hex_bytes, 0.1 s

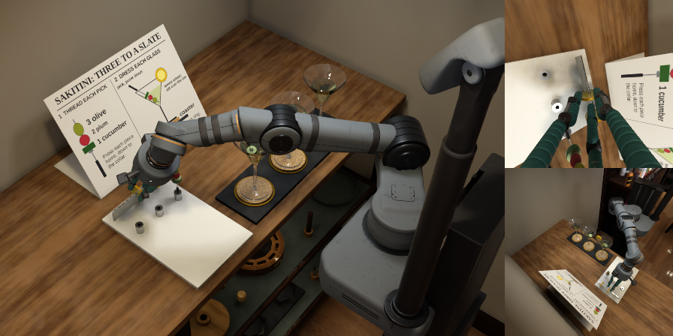R -272 1295 1151, -36 89 29, -91 -40 9, 28. Camera 1369, 1 73 69, 100 -1 0

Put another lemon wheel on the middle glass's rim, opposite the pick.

7FF80283A800800800C78
